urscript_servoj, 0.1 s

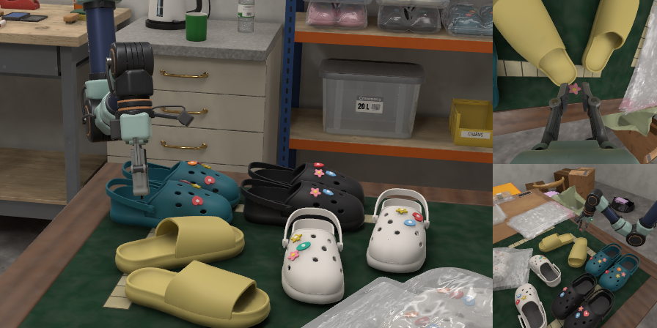R joints 62 8 125 -1 -113 -73, 193 -366 159, 15 -31 -94, 16 -93 33, 22. Torso joints 241. Camera 572 -1741 705, -13 94 -33, 99 14 3
servoj([1.0773, 0.1471, 2.1783, -0.0146, -1.9737, -1.2722])
rq_move(197)
set_torso([0.241])

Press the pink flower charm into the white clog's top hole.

servoj([0.9665, 0.2300, 2.0894, -0.0048, -1.9691, -1.2679])
rq_move(255)
